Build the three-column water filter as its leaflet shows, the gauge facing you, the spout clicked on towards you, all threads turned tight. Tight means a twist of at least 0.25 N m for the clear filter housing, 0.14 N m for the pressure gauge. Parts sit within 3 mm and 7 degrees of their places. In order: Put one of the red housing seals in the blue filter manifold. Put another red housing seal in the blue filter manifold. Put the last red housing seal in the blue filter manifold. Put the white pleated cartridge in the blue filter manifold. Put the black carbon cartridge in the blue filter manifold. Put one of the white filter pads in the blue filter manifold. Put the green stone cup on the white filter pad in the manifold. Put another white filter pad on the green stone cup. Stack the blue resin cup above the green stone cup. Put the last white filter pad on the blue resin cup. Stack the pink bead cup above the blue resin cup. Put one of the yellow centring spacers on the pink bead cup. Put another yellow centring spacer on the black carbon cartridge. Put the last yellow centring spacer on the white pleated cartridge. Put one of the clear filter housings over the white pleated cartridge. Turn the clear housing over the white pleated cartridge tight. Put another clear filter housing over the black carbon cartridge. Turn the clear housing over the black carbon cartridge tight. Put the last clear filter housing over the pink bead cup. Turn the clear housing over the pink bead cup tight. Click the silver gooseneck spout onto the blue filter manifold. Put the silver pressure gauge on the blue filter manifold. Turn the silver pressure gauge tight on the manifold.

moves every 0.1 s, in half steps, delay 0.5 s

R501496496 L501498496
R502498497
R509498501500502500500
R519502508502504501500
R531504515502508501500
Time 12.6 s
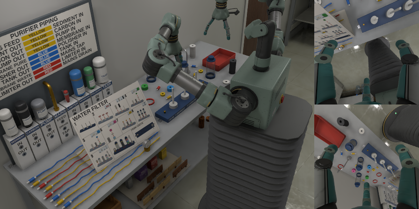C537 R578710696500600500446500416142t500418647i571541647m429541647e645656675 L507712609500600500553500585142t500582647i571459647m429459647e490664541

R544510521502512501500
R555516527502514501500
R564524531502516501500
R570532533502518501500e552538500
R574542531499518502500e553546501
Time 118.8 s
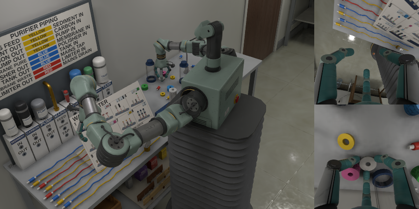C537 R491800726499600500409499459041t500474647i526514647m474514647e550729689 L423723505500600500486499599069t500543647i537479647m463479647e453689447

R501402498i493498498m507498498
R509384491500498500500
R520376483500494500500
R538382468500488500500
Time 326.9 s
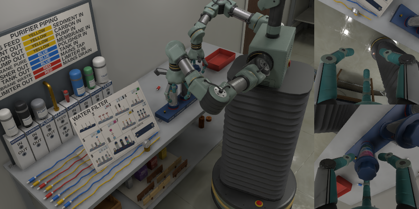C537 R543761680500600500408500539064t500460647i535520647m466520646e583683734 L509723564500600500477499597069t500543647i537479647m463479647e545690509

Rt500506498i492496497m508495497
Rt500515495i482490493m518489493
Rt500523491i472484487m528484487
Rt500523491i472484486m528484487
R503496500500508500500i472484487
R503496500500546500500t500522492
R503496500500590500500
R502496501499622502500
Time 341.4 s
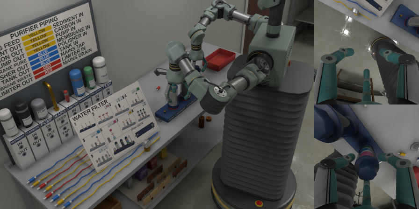C537 R543762680500600500516499599063t500461647i534520646m466520646e583689736 L509723564500600500477499597069t500543647i537479647m463479647e545689509

R503498503500490500500
hold
R503498500
hold
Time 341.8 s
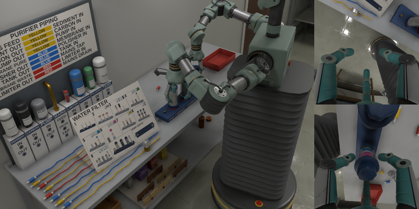C537 R543762680500600500440500580063t500461647i534520646m466520646e583684735 L509723564500600500477499597069t500543647i537479647m463479647e545689509

hold
Rt500508500i493496500m507496500
Rt500503500i497498500m503498500
Rt500510498i488493497m512493497
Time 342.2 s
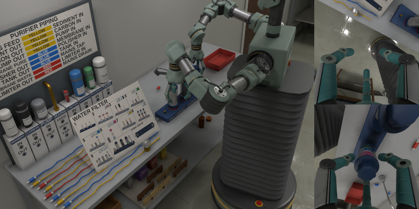C537 R543762680500600500432500573063t500461647i534520646m466520646e583684735 L509723564500600500477499597069t500543647i537479647m463479647e545689509

Rt500502500i498499500m502499500
Rt500510497i488493496m512493496
Rt500518494i478487491m522487491
Rt500523491i472484487m528484487
hold
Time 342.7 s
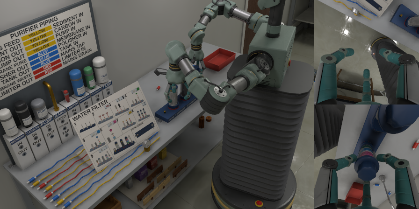C537 R543763680500600500432500574052t500467646i530517646m470517646e583684734 L509723564500600500477499597069t500543647i537479647m463479647e545689509

R503496500500524500500t500521492e499512502
R502496501500568500500
R502496501500608500500
R502496501500628500500
R503496500500634500500
R504496501500634500500
R504496501500634500500
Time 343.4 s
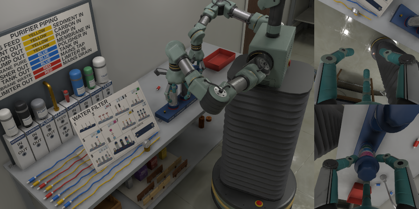C537 R543763680500600500445500583051t500467646i529517646m471517646e583686735 L509723564500600500477499597069t500543647i537479647m463479647e545689509

R504496501500632500500
R504496501500632500500
R504496501500632500500
R504496501500634500500e499540504
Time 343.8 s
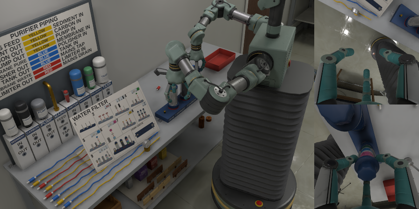C537 R543763680500600500513500599051t500467646i530517646m471517646e583689736 L509723564500600500477499597069t500543647i537479647m463479647e545689509

R504496501500634500500i472487488m526485488
R504496501500634500500
R504496501500632500500
R504496501500632500500
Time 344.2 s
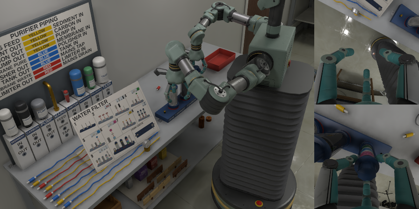C537 R543763680500600500587500549051t500467646i530516646m471517646e583695737 L509723564500600500477499597069t500543647i537479647m463479647e545689509

R504496501500632500500
R504496498500634500500
R504496498500634500500
R504496498500618500500
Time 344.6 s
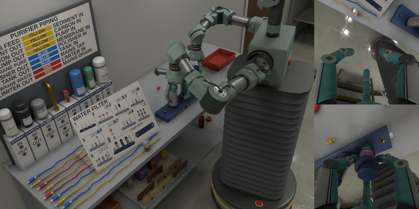C537 R543763680500600500597500477051t500467646i529517646m471517646e583701738 L509723564500600500477499597069t500543647i537479647m463479647e545689509

R504496498500590500500
R504496498500560500500
R503496500500540500500
R503496500500528500500
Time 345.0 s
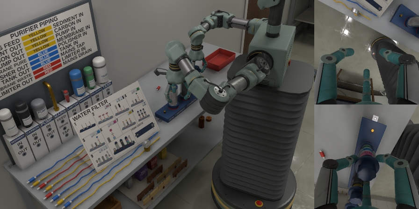C537 R543763680500600500539500408051t500467646i529517646m471517646e583709737 L509723565500600500477499597069t500543647i537479647m463479647e545689508

R503496500500524500500
R504496498500520500500
R504496498500518500500
R504496498500516500500
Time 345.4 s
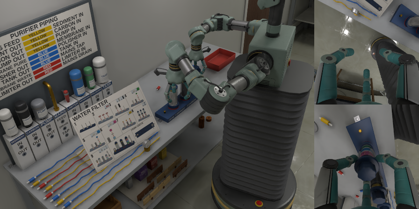C537 R543763680500600500496500400051t500467646i529517646m470517646e583712737 L509723565500600500477499597069t500543647i537479647m463479647e545689509

R504496498500518500500
R504496498500516500500i471489487
R504496498500512500500
R504496498500508500500
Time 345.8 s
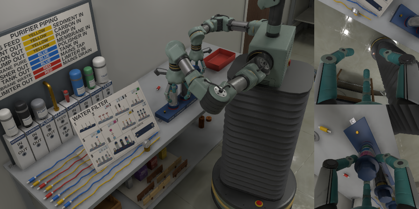C537 R543763680500600500480500402051t500467646i530516646m471518646e583714737 L509723565500600500477499597069t500543647i537479647m463479647e545689508

R504496498500508500500i470490487m524482488
hold
R504496498500508500500
R503498500500500500500i469491487m523482488
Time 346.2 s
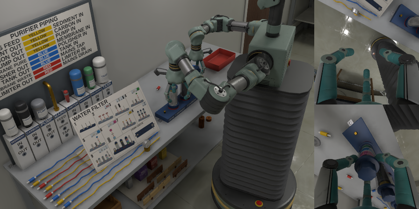C537 R542763680500600500471500404051t500467646i531515646m472518646e583714736 L509723565500600500477500597069t500543647i537479647m463479647e545689508

hold
hold
Ri469492487m523481488
hold
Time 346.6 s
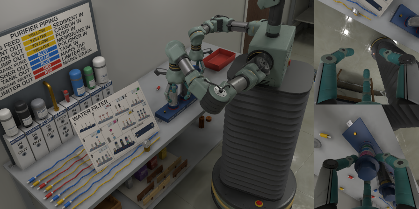C537 R542763680500600500468500405051t500467646i531515646m473518646e583715736 L509723565500600500477499597069t500543647i537479647m463479647e545689508

Rt500519494i473489489m522484490
R503496500t500509498i487496497m510492497
Rt500499500i500500501m500501500
Rt500498500i501501500m499501500
Rt500498500i502502500m497501500
Rt500497500i502503500m497501500
Rt500495500i503504500m495502500
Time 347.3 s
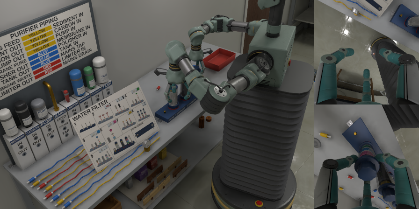C537 R542763680500600500470500405052t500466646i531515646m472518646e583715736 L509723564500600500477499597069t500543647i537479647m463479647e545689508

hold
Rm496501500
Rm498500500
Ri500501500
R504496501
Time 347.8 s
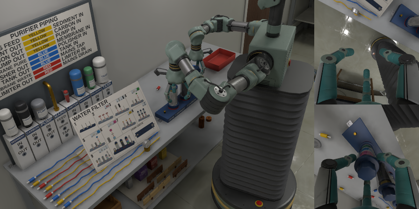C537 R542763680500600500469500405058t500463646i534517647m469520646e583714736 L509723564500600500477499597069t500543647i537479647m463479647e545689509

hold
R504482501
R502466501
R502442504
R501426508
R500424524
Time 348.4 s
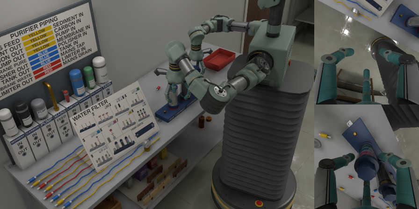C537 R543763680500600500469500405066t500459646i536520647m465521646e583715736 L509723564500600500477499597069t500543647i537479647m463479647e545689509

R496436547
R492456576
R490472600
R487486616
